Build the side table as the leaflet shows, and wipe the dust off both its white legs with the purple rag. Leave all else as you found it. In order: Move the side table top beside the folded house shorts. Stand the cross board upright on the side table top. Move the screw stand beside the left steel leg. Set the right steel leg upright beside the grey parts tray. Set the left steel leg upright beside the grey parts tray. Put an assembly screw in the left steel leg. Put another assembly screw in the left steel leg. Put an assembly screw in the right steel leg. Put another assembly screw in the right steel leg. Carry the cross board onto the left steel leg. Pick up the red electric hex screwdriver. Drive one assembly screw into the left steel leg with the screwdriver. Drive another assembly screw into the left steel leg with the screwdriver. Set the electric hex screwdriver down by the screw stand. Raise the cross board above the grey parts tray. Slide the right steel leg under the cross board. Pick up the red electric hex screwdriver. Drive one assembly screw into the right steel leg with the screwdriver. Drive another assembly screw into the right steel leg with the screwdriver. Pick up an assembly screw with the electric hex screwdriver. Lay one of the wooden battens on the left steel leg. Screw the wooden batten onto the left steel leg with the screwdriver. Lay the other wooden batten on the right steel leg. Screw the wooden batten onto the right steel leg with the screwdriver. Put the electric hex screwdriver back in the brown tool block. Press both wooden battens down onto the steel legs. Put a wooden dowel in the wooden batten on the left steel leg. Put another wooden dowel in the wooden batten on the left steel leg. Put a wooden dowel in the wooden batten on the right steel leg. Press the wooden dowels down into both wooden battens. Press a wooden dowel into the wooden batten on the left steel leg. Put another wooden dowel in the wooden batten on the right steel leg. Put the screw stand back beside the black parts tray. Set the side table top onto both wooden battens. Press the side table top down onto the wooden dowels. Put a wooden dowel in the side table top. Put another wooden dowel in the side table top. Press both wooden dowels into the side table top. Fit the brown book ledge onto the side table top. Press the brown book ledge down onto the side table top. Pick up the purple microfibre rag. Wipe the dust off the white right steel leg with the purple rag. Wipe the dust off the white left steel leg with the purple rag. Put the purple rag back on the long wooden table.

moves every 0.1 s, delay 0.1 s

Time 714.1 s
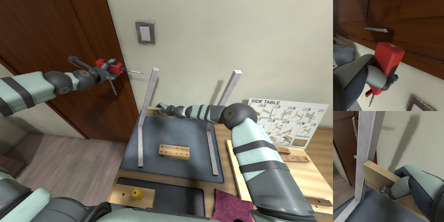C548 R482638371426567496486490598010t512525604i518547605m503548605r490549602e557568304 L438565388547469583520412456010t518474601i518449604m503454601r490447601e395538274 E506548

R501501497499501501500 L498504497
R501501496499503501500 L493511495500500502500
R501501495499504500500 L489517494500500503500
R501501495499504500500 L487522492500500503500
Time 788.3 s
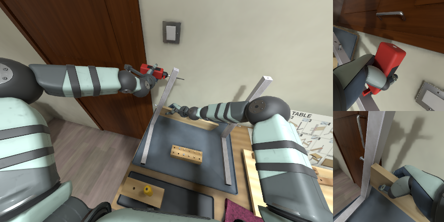C548 R502636368426568501498496600009t518527604i516549605m502549605r489548600e570558300 L489569385543466584517412455009t517473601i518450603m504454601r490447601e426531294 E506548

hold
hold
hold
Rt507545469m502481488 L500498497
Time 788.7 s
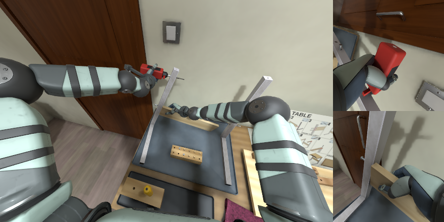C548 R502636368426568501498496600009t518527604i516549605m502548605r489548600e570558300 L489569385543466584517412455009t517473601i518450603m504454601r490447601e426531294 E506548

L499498497
hold
hold
hold
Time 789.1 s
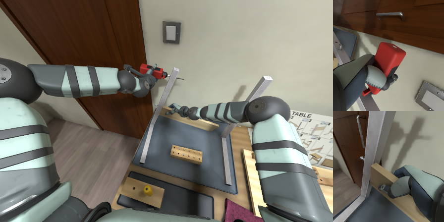C548 R502636368426568502498496600009t518527604i516549605m504549605r489548600e570558300 L488569385543466584517412455009t517473601i518450603m504454601r490447601e426531294 E506548

hold
Rt506545469i500471482
hold
R503497498501500500500
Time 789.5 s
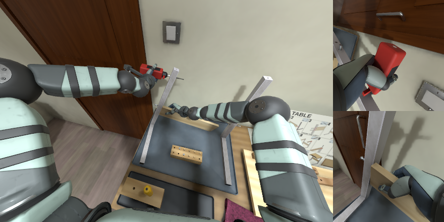C548 R502636368426568502498496600009t518527604i517549605m504549605r489548600e570558300 L488569385543466584517412455009t517473601i518450603m504454601r490447601e426531294 E506548

R504497499503501500500t505545470
R505497499503502500500
R504497499502501500500 Li497532484r500507498
R503497498501500500500
